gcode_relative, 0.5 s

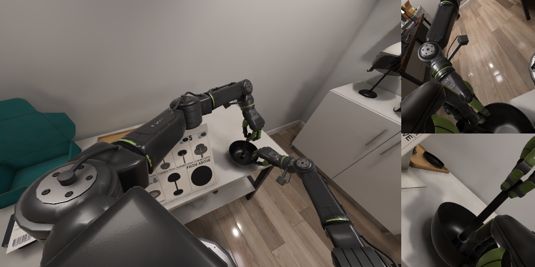R 571 68 50, 9 35 -93, 25 90 36, 0, tips 14 38 124, 24 50 124, 6 52 126, -10 43 56, -22 41 51. L 585 143 172, 1 -1 -100, 33 95 0, 8, tips 15 -36 124, 23 -56 124, 6 -61 125, -10 -43 56, -22 -42 51. Base. Head 37 46. Camera 90 48 674, 55 41 -73, 60 -80 0

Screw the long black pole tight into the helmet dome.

T1 G91 G1 X0.0 Y0.0 Z0.0 A0.0 B0.0 C0.0 S0.5
T2 G91 G1 X-1.0 Y0.0 Z-0.6 A0.3 B0.0 C18.5 S15.9
T2 M100 (thumb) 0.4 3.9 0.3
T2 M100 (index) 0.2 -3.5 0.3
T2 M100 (middle) 0.0 -2.9 -0.5
